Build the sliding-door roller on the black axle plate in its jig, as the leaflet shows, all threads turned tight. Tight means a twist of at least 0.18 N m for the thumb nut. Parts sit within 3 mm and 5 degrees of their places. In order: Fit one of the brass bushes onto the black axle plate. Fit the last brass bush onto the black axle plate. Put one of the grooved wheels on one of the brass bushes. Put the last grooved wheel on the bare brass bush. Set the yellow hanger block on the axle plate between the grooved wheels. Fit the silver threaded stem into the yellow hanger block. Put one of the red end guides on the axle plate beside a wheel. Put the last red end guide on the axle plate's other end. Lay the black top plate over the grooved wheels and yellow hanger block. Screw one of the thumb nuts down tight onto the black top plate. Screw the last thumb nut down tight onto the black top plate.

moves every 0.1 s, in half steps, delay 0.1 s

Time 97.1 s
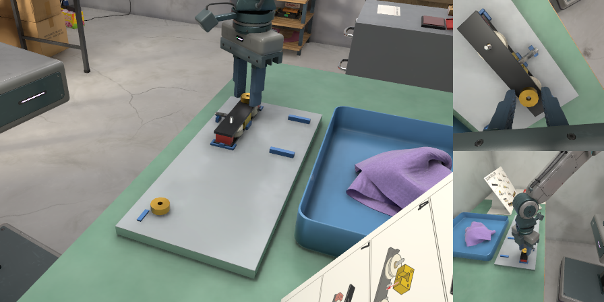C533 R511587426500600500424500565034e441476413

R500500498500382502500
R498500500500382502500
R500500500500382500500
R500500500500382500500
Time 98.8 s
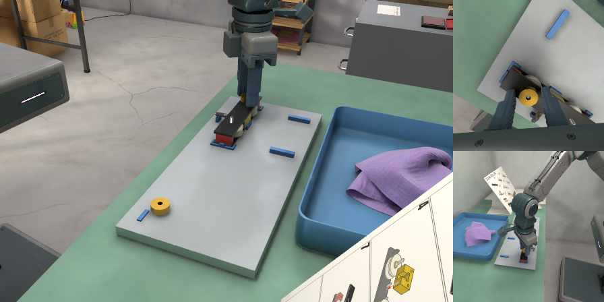C533 R511587427500600500533500405026e444486389

hold
hold
R500500498500518500500
R500502498500546500500
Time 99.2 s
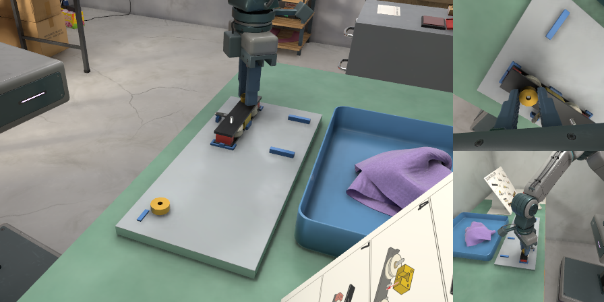C533 R511587427500600500531501405024e444486389

R500502500500576500500
R498502500500602500500
R498502500500616500500
R498502500500618500500
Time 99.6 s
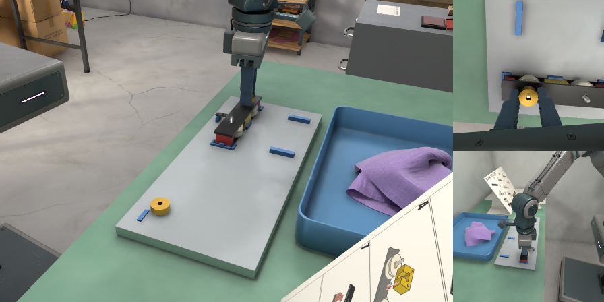C533 R511587426500600501460500408024e443482395

R500502500500618500500
R500502500500620500500
R500502500500620500500
R500502500500618500500
